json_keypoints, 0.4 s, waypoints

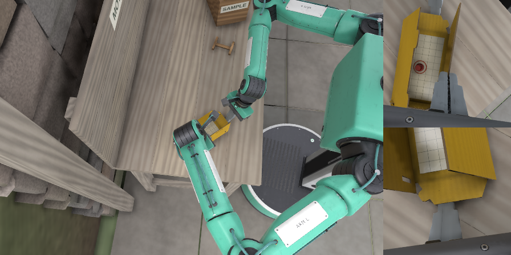R 459 58 33, 24 28 -93, 77 -64 0, 0. L 515 198 138, -25 -36 -90, -77 64 -4, 1. Base. Camera 491 543 1154, 8 -34 -94, -96 -29 2
{"right": {"points": [430.2, 24.1, 144.3, 451.0, 64.7, 32.8, 466.4, 51.9, 32.9]}, "left": {"points": [544.8, 240.5, 246.2, 507.3, 204.5, 137.6, 523.4, 191.2, 138.4]}, "base": [0.0, 0.0, 0.000]}

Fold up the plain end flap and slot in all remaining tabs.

{"right": {"points": [431.7, 20.9, 139.5, 461.3, 71.8, 34.5, 476.7, 59.0, 34.6]}, "left": {"points": [533.9, 226.9, 239.6, 500.8, 196.1, 128.0, 516.4, 183.2, 128.7]}, "base": [0.0, -0.1, 0.000]}
